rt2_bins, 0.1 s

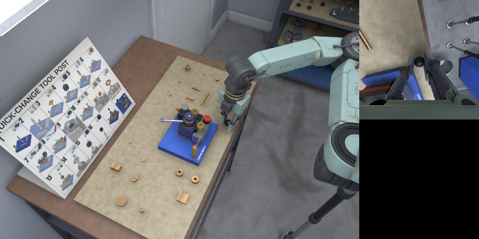R 568 -85 50, 0 0 -100, -98 21 0, 22. Base. Camera 421 551 906, 28 -53 -80, -87 -48 1

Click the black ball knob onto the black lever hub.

0 128 128 142 128 128 128 223 128 128 128
